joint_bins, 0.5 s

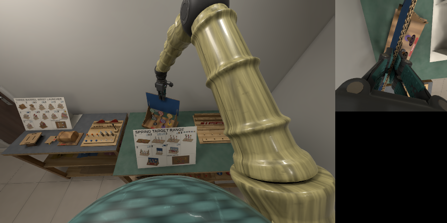R joints 127 -10 11 81 -5 -45 135, 853 -19 1097, 0 0 -100, -89 45 0, 5. Torso joints 814. Base. Camera 131 -7 1665, 70 -5 -71, -8 -100 0

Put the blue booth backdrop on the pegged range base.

125 127 127 128 128 131 128 0 128 128 128 128
